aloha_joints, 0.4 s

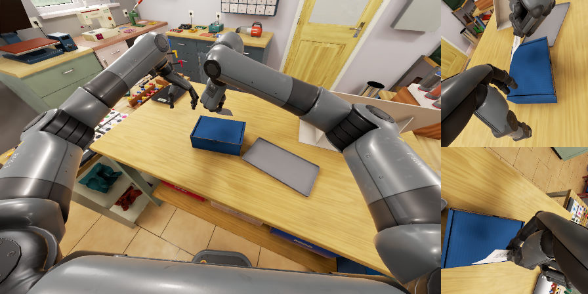R joints 79 31 -56 90 78 -85 -71, 618 46 223, 63 -14 -77, -53 65 -55, 0, tips 17 40 123, 24 51 125, 6 45 64, -14 43 56. L joints 67 49 -41 72 93 -88 -35, 658 204 198, -14 14 -98, -33 93 18, 73, tips 17 -2 124, 28 -91 125, 6 -92 125, -17 -91 121. Torso joints 718. Base. Head 4 50. Camera 127 5 568, 64 4 -77, 7 -100 0
[1.161, 0.855, -0.722, 1.262, 1.632, -1.541, -0.616, 0.76, 0.017, -0.002, 0.124, 0.028, -0.091, 0.125, 0.006, -0.092, 0.125, -0.017, -0.091, 0.121, 1.373, 0.533, -0.986, 1.575, 1.364, -1.483, -1.236, 0.00, 0.017, 0.040, 0.123, 0.024, 0.051, 0.125, 0.006, 0.045, 0.064, -0.014, 0.043, 0.056, 0.718, 0.000, 0.000, 0.000, 0.069, 0.874]

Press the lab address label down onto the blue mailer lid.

[1.176, 0.807, -0.739, 1.214, 1.621, -1.535, -0.651, 0.76, 0.017, -0.002, 0.124, 0.028, -0.091, 0.125, 0.006, -0.091, 0.125, -0.017, -0.091, 0.121, 1.357, 0.511, -1.005, 1.504, 1.349, -1.447, -1.298, 0.00, 0.019, 0.048, 0.121, 0.023, 0.044, 0.123, 0.006, 0.045, 0.064, -0.013, 0.043, 0.056, 0.718, 0.000, 0.000, 0.000, 0.068, 0.874]
